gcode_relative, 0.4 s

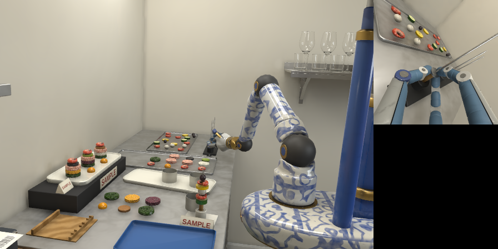R 403 -591 66, 67 -72 -19, -66 -70 29, 8, tips 0 -16 147, 9 5 145, -9 5 144. Base. Camera 241 1134 498, 17 -97 -20, -98 -18 4

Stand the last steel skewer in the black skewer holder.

G91 G1 X-0.4 Y0.8 Z-7.6 A0.0 B0.0 C0.0 S0.0
